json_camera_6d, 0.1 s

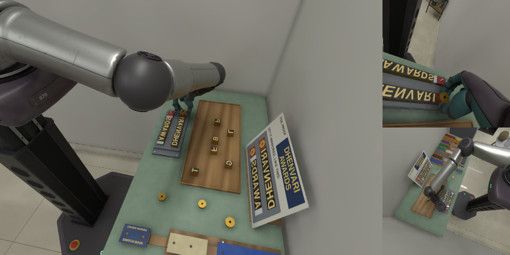R -33 -69 825, -2 68 73, -85 -39 35, 22, tips 15 27 125, 24 64 126, 6 63 125, -10 40 66, -21 39 60. Base. Camera 610, 1 -68 -73
{"arm": {"position": [-0.033, -0.069, 0.825], "rotation": [-0.525, 0.619, -0.583, -0.851, -0.395, 0.347], "gripper": 0.022, "thumb": [0.015, 0.027, 0.125], "index": [0.024, 0.064, 0.126], "middle": [0.006, 0.063, 0.125], "ring": [-0.010, 0.040, 0.066], "little": [-0.021, 0.039, 0.060]}, "base": [0.000, 0.000, 0.000]}

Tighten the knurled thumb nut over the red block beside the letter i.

{"arm": {"position": [-0.033, -0.068, 0.825], "rotation": [-0.527, 0.617, -0.584, -0.849, -0.395, 0.350], "gripper": 0.006, "thumb": [0.015, 0.033, 0.124], "index": [0.023, 0.058, 0.125], "middle": [0.006, 0.062, 0.124], "ring": [-0.010, 0.040, 0.065], "little": [-0.021, 0.039, 0.059]}, "base": [0.000, 0.000, 0.000]}
